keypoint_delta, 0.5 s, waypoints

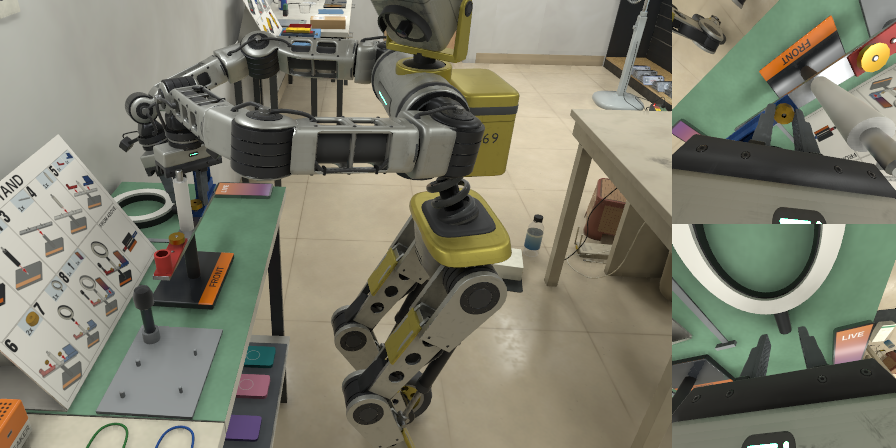R -359 614 1148, 25 97 -2, 8 0 100, 40. L -266 522 942, 0 100 0, -79 0 -61, 25. Base. Camera 1472, 1 52 86, 100 -1 0

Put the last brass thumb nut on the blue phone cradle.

R500499500500500500500500500 L500500500496499523506499476 B500500500
